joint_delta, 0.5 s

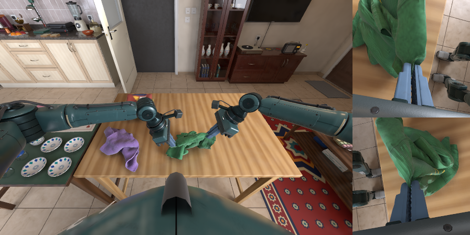R joints 72 52 -87 101 99 -59 -49, 454 -144 978, 1 50 -86, 100 1 1, 3. L joints 75 31 -94 102 83 -60 -20, 425 17 959, 0 -39 -92, -100 -1 0, 4. Torso joints 498. Base. Head 0 45. Camera 111 0 1428, 71 0 -71, 0 -100 0

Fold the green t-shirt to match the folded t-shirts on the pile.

R561546512531547450496497 L538565553538569471456496 B500500500
